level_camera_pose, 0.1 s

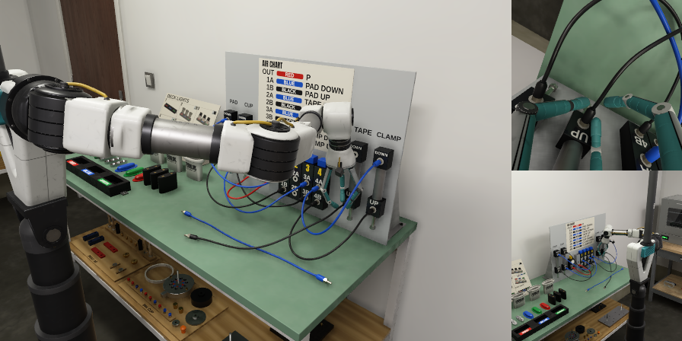R 271 537 1036, 16 97 17, -73 0 68, 25, tips 0 -18 200, 16 9 199, -18 9 200. Base. Camera 668, 1 38 92, 100 -1 0
R568634509516597517427500568025t500500500i500500500m500500500 B500500500

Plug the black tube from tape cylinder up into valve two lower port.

R566629507516597518426500567030t500496500i503502500m500501500
